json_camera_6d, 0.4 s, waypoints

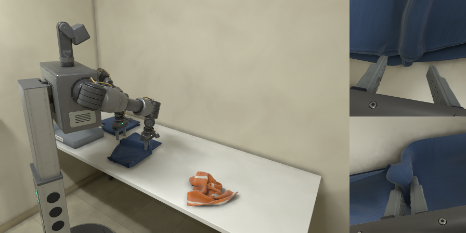R -191 215 1711, -13 91 40, -48 30 -82, 9. L -383 143 1790, 0 94 34, -47 30 -83, 63. Base. Camera 850, 4 -93 -36
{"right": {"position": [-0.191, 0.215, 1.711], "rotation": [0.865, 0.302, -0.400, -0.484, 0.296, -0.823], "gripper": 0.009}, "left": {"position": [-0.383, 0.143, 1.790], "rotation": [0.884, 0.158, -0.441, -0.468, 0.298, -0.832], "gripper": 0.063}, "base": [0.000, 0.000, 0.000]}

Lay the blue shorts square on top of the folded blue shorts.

{"right": {"position": [-0.191, 0.215, 1.711], "rotation": [0.865, 0.302, -0.401, -0.485, 0.295, -0.823], "gripper": 0.005}, "left": {"position": [-0.381, 0.143, 1.789], "rotation": [0.881, 0.159, -0.446, -0.473, 0.297, -0.829], "gripper": 0.063}, "base": [0.000, 0.000, 0.000]}
